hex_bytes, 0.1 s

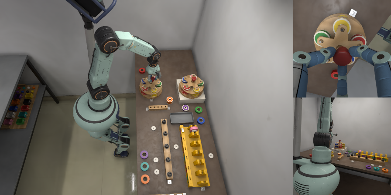R 45 1105 880, 0 100 0, -100 0 4, 27, tips 0 -21 146, 19 10 146, -19 11 146. Base. Camera 1290, 0 84 54, 100 0 0

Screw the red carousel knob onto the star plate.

7FB8018017F48067FAE9D800800800800800800800800800800800800
